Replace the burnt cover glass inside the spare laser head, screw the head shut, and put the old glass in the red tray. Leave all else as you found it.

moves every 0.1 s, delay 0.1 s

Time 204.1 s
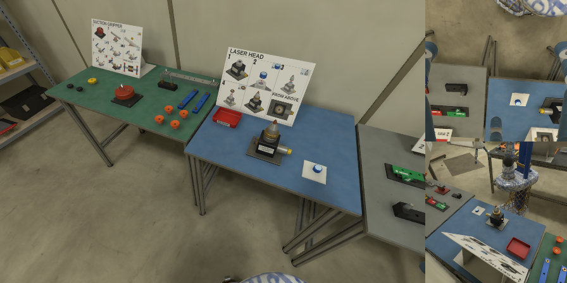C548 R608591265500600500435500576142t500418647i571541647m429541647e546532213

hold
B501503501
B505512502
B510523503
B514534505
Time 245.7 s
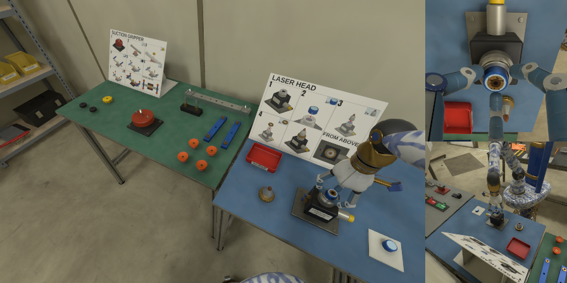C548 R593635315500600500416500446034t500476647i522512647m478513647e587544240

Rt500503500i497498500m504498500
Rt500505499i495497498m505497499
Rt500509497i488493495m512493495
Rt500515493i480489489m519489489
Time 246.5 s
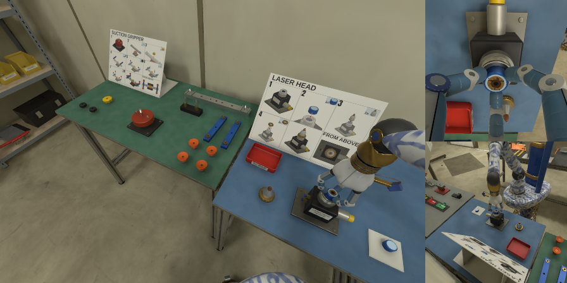C548 R593634315500600500416500447026t500479646i518510646m482511646e587544240

R501490500
R508484502
R518479505
R532482509
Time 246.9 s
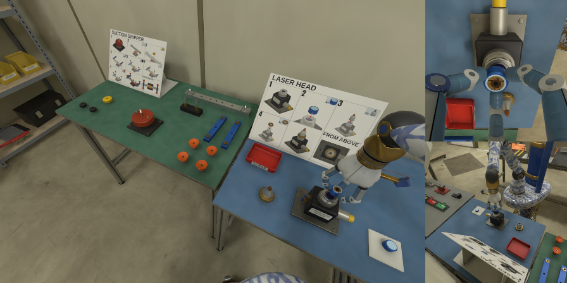C548 R595629316500600500416500447026t500479646i518510646m482511646e586543239

R543488513
R548495515
R549499515
R549503515
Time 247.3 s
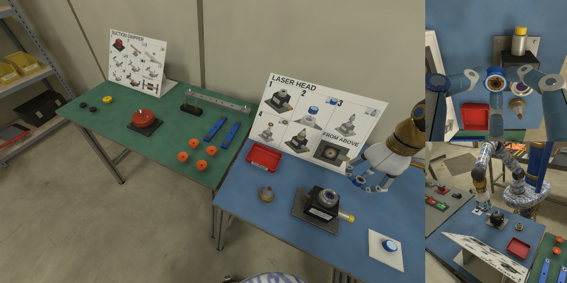C548 R613624321500600500416499446026t500479646i518510646m482511646e594549243

R549507515
R546516515
R541525513
R532535510
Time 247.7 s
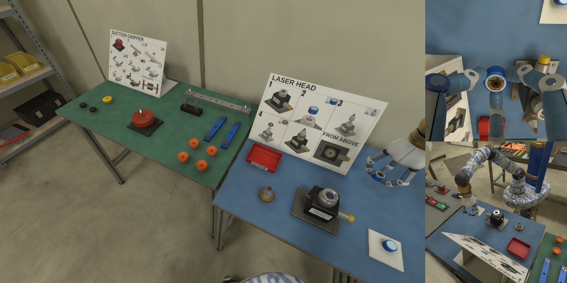C548 R634628327499600500415499447026t500479646i518510646m482511646e604560251

R522543507
R512549504e515522504
R504550502
R500545501
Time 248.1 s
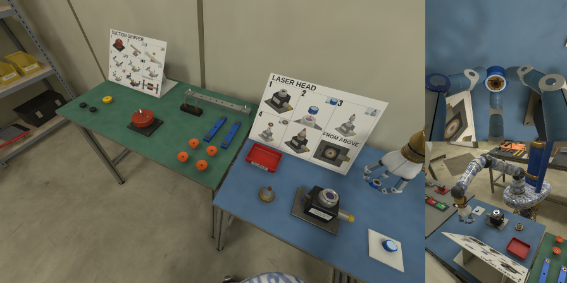C548 R642647330499600500416499446026t500479646i518510646m482511646e610571256

R499536500
R500525499
R500515499
R500508500
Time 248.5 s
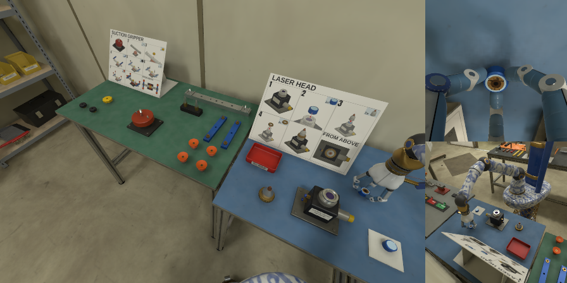C548 R642661330500600500416500446026t500479646i518510646m482511646e613577257

R500505500
hold
R500502500
hold
hold
R500500500
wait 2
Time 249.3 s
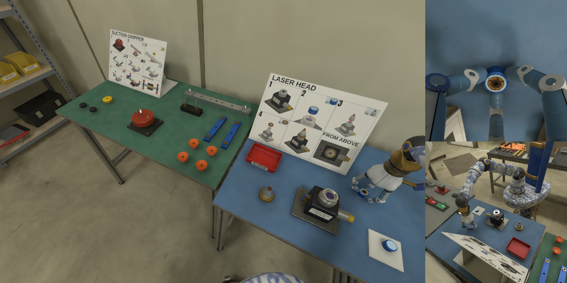C548 R642663330500600500416500447026t500479646i518510646m482511645e614578258

hold
R500501500t500509497i489494495m511493495
R500502500t500501499i498499499m502499499
Rt500499500i501500500m499500500
Rt500498500i501501500m499501500
Rt500498500i501501500m499501500
Rt500498500i502501500m498501500
R500498500t500494500i506504500m494503500
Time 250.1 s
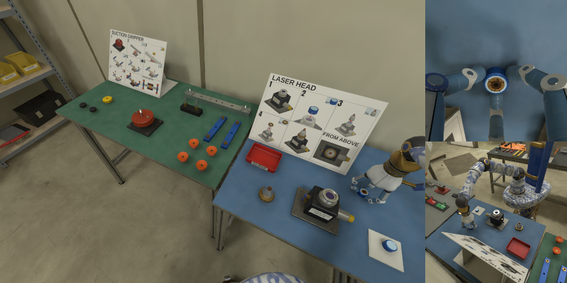C548 R642663330500600500416500446031t500476646i520511646m480512646e614578258

R500495500
R500491500t500495501
R499488498i503501501m498501501
R499481489
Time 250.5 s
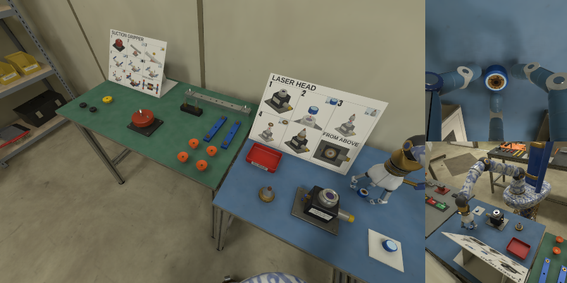C548 R642661330500600500416500446043t500471646i525515646m474515646e614577257

R498475477
R497479463
R497487451
R496493446
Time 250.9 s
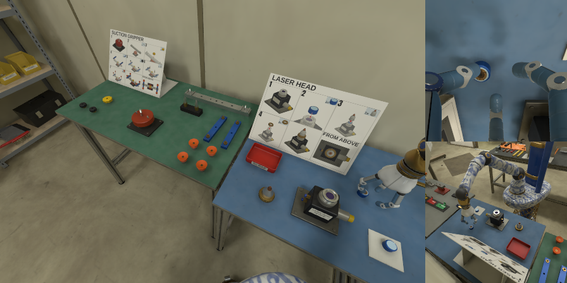C548 R641653320501600500416501446046t500469647i527515647m473515647e612568248

R496497445
R496499446
R496500449
R497502460
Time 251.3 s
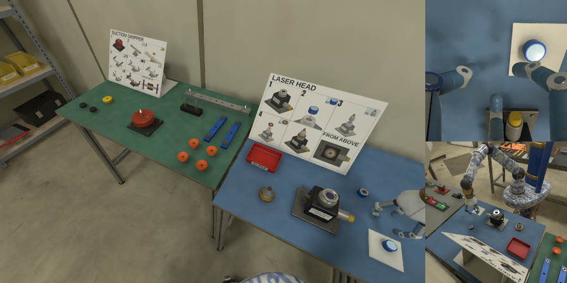C548 R639651297501600500416501446046t500469647i527515647m474515647e607557230

R498504473
R499503487
hold
hold
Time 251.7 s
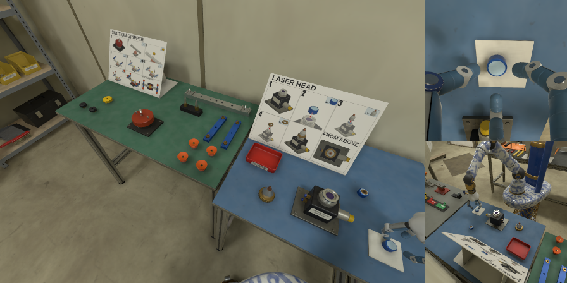C548 R638652285500600500416500446046t500469647i527515647m474515647e603553222

hold
R500510500
R501519500
R501522500e512511501
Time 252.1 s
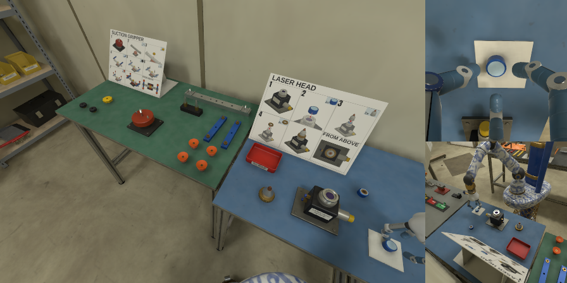C548 R638654285500600500416500446046t500469647i527515647m474515647e604554222

R500520500
R499512500
R500504500
hold
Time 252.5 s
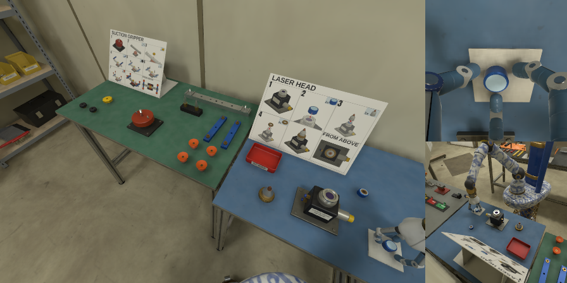C548 R638662285500600500416500446046t500469647i527515647m474515647e608557223

hold
Rt500504500i497499500m503498500
Rt500506500i492496500m505497500
Rt500506500i493497500
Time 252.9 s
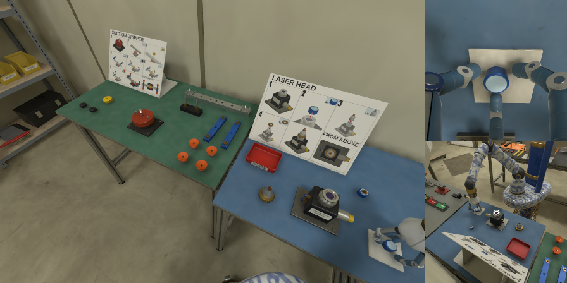C548 R638662285500600500416500446042t500471647i526515647m475515647e608557223

Rt500506500i495497500m505497500
Rt500505500i496497500m505497500
Rt500502499i497498499m503498499
Rt500507497i490494496m509495496
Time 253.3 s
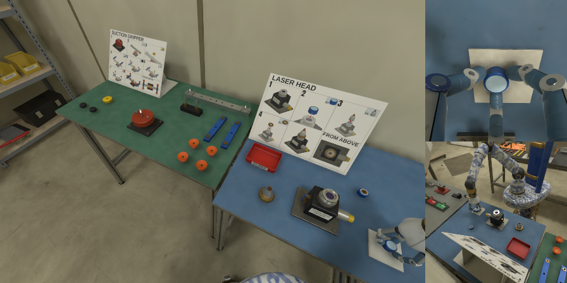C548 R638662285500600500416500446030t500478647i520511647m480512647e608557223

Rt500513494i483491491m516491491
R500499500t500515493i480489489m519489489
R500495500t500510496i486492493m513492494
R500489500t500510496
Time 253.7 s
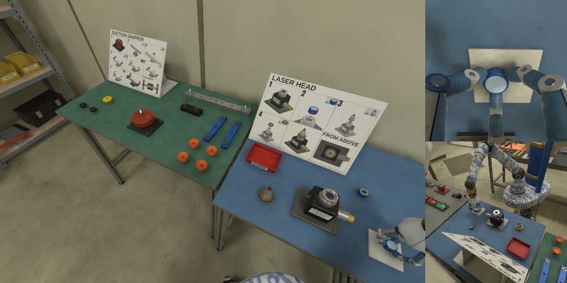C548 R638662285500600500416500446026t500479646i518510646m481511646e608557223

R500480500m513493494
R499470500
R498460501
R495453503t500512495i485491492m516491492
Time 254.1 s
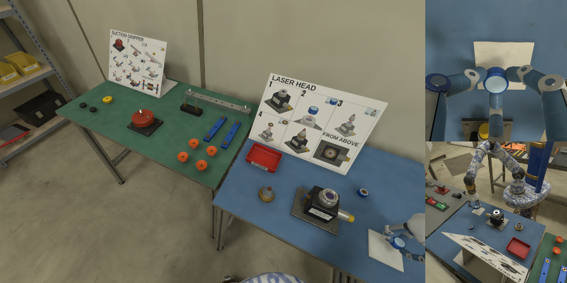C548 R638652285500600500416500446027t500479646i518510646m481511646e604554222

R488452508t500514494i483490491m517490491
R480455513500500501500t500515493i481489489m519489489
R471465520
R463476524
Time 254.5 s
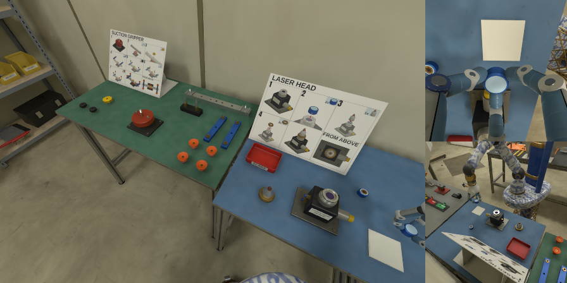C548 R632632289500600500415500447026t500479646i518510646m481511646e595547221

R458487527m519489490
R456495528
R456498529
R456499529
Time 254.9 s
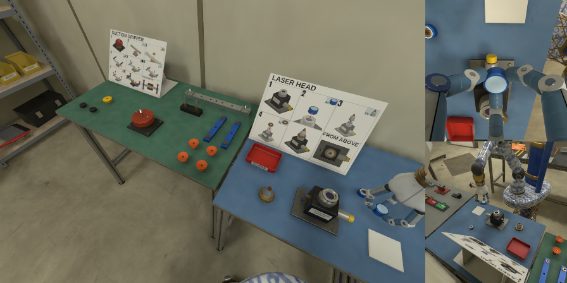C548 R614627301500600500415500447026t500479646i518510646m481511646e588542227

R457500527
R461500525
R470502519
R480504513
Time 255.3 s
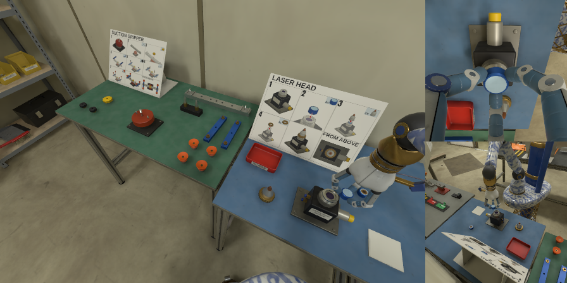C548 R597627312500600500415500447026t500479646i518510646m481511646e585542235

R491503506
hold
R500500500
hold
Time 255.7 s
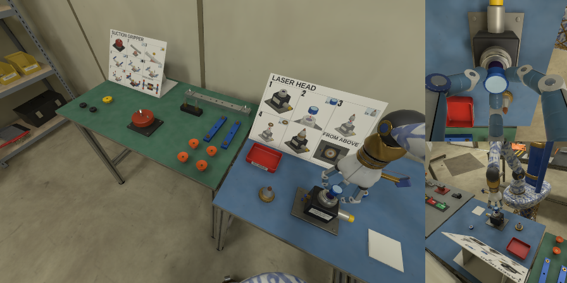C548 R593629315500600500415500447026t500479646i518510646m481511646e585542238

hold
R500504500
R500508500
R500510501
R500510500
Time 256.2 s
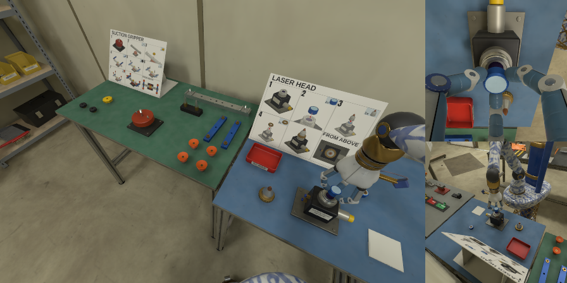C548 R593630315500600500415500447026t500479646i518510646m481511646e586543238

R500508500
R500505500
R500504500
R500504500
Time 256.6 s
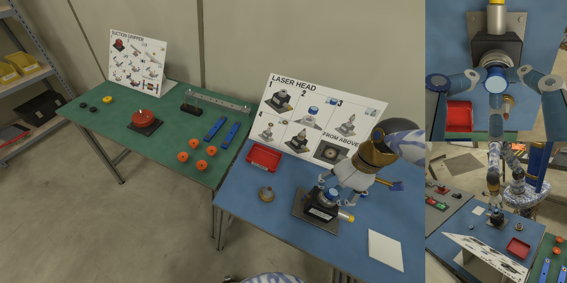C548 R593634315500600500415500447026t500479646i518510646m481511646e587544239

Ri482488489m519490490
R500502500
hold
Rt500513494i484489491m517491491
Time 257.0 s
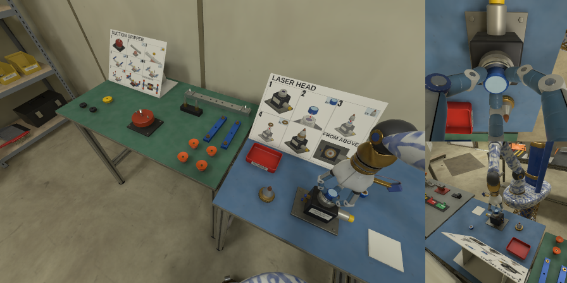C548 R593635315500600500415500447026t500479646i518510646m481511646e587544240

Rt500515493i482488490m519490490
hold
R500500500
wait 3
Rt500513494i484490492m516491492
R501501500t500506498i493496497m507496497
Rt500499500i501500500m499500500
Rt500499500i501500500m499501500
